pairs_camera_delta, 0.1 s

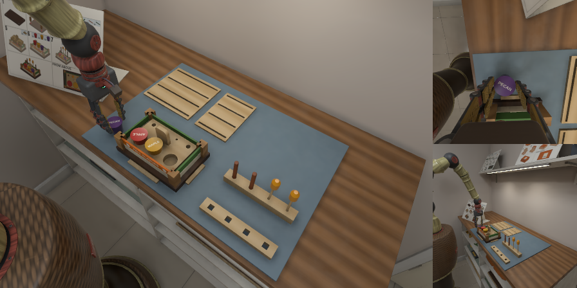R -325 -76 844, -4 61 79, 59 -63 51, 50. Base. Camera 695, 3 -61 -79

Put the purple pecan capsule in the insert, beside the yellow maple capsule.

position x=+0 y=+0 z=+0 grip=-12 | base forward=+0 left=+0 turn_left=+0.0
